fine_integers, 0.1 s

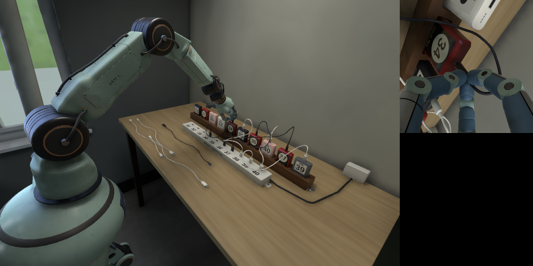R 735 99 143, 64 0 -77, 77 0 64, 1, tips 0 -9 146, 7 5 147, -6 4 147. Base. Camera 25 -559 556, 53 70 -48, 81 -59 3
73475,9867,14347,18166,18216,6580,50,0,-852,14583,690,522,14723,-621,434,14747,0,0,0

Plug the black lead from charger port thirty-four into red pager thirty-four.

73271,9835,13643,18204,18242,6525,0,0,-388,14396,-95,-15,14215,227,-117,14235,-3,0,1
